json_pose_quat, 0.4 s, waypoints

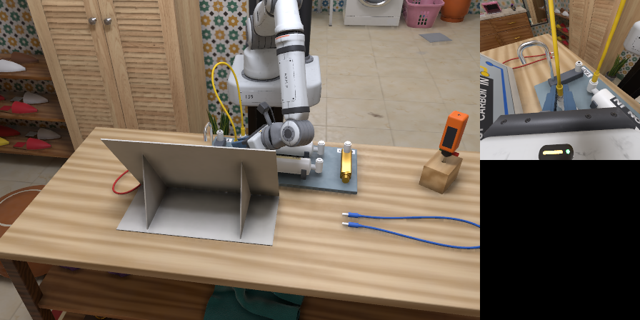R 515 -42 908, -44 -76 -47, -87 50 1, 11. Base. Camera 1548 103 1597, -80 -11 -58, -11 99 -3
{"arm": {"position": [0.515, -0.042, 0.908], "rotation": [0.446, 0.432, -0.741, 0.255], "gripper": 0.011}, "base": [0.000, 0.000, 0.000]}

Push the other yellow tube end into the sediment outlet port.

{"arm": {"position": [0.515, -0.043, 0.891], "gripper": 0.000}}
